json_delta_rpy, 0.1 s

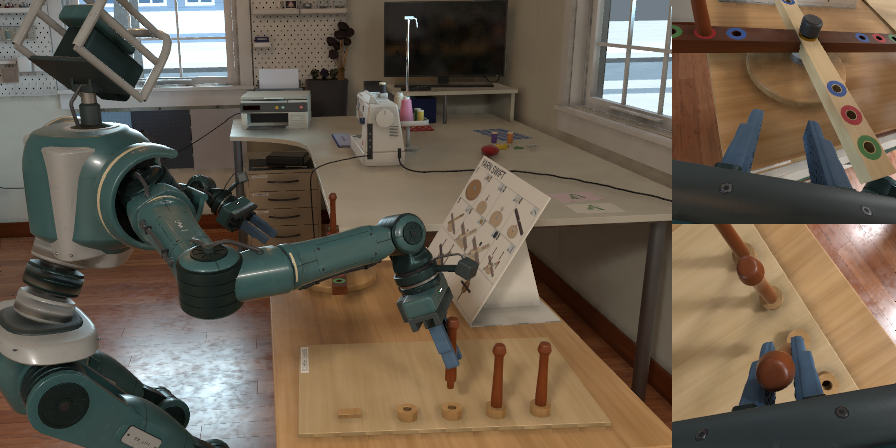R 346 -640 103, 23 -33 -91, -81 -59 1, 15. L 467 123 86, 47 -71 -52, -83 -56 1, 40. Base. Camera -391 -1362 625, 56 78 -29, 81 -59 -1

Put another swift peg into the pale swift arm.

{"right": {"position": {"x": 12.4, "y": 18.7, "z": 3.5}, "rotation": {"roll": 0.0, "pitch": 0.0, "yaw": 2.0}, "grip": 0.00}}
